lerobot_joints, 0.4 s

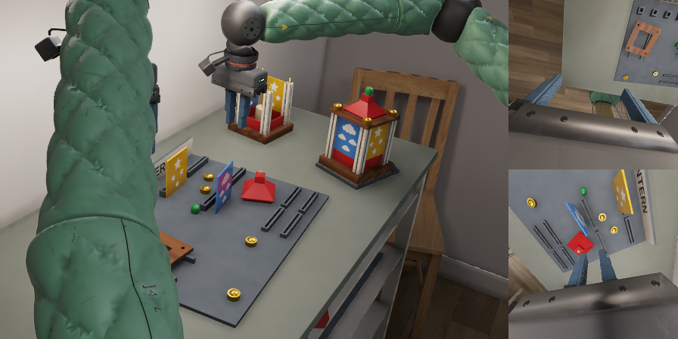R joints 114 36 -105 94 -71 88 -29, 818 -139 185, 0 0 -100, 100 -10 0, 22. L joints 118 59 -90 105 111 -109 49, 687 362 340, 0 0 -100, 0 -100 0, 110. Torso joints 530. Base. Camera 216 852 709, 42 -77 -48, -85 -52 8
{"right_j1.pos": 113.8, "right_j2.pos": 35.9, "right_j3.pos": -105.3, "right_j4.pos": 94.2, "right_j5.pos": -71.5, "right_j6.pos": 87.8, "right_j7.pos": -29.1, "right_grip.pos": 20, "left_j1.pos": 118.4, "left_j2.pos": 59.3, "left_j3.pos": -90.1, "left_j4.pos": 104.5, "left_j5.pos": 110.5, "left_j6.pos": -109.3, "left_j7.pos": 48.7, "left_grip.pos": 100, "t1.pos": 530.4, "forward.pos": 0.0, "left.pos": 0.0, "turn_left.pos": 0.0}

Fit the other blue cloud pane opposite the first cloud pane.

{"right_j1.pos": 110.5, "right_j2.pos": 32.8, "right_j3.pos": -104.5, "right_j4.pos": 96.9, "right_j5.pos": -73.8, "right_j6.pos": 84.8, "right_j7.pos": -37.9, "right_grip.pos": 20, "left_j1.pos": 118.4, "left_j2.pos": 59.2, "left_j3.pos": -90.1, "left_j4.pos": 104.5, "left_j5.pos": 110.5, "left_j6.pos": -109.3, "left_j7.pos": 48.8, "left_grip.pos": 100, "t1.pos": 530.0, "forward.pos": 0.0, "left.pos": 0.0, "turn_left.pos": 0.0}
